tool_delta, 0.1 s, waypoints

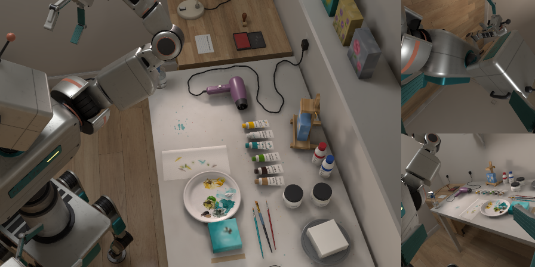R -400 1227 515, 60 21 77, 77 10 -63, 144. L -423 958 1043, -37 55 -75, -19 -83 -52, 144. Camera 1586, -1 81 58, 100 1 0

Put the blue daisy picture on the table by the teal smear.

R500500500500500500501 L597523503497507504500
